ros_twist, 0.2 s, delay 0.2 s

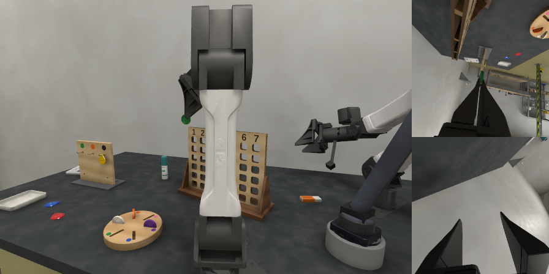R 350 -303 127, 93 28 -22, -13 85 50, 75. L 399 196 275, 63 44 -64, -61 79 -5, 4. Camera -186 465 317, 86 -49 -17, -49 -87 0

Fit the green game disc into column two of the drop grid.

right_twist: {linear: {x: 0.000, y: 0.000, z: 0.000}, angular: {x: 0.00, y: 0.00, z: 0.00}}
right_gripper: {position: 0.075}
left_twist: {linear: {x: -0.007, y: -0.131, z: 0.027}, angular: {x: 0.11, y: -0.05, z: -0.40}}
left_gripper: {position: 0.000}
